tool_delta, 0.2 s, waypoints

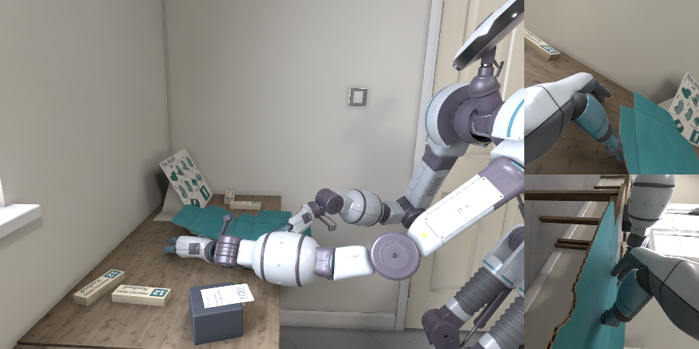R 47 536 1232, -82 52 24, -33 -9 -94, 89, tips 16 4 153, 28 114 155, 6 113 154. L -237 523 1140, -16 38 91, 99 2 17, 119, tips 20 15 151, 30 -130 154, 6 -130 154. Base. Camera 1333, 0 24 97, 100 -1 0

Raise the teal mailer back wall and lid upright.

R506498505500502500503t515496500i504499500m500500500 L500499501500500499500t503499501 B500500500
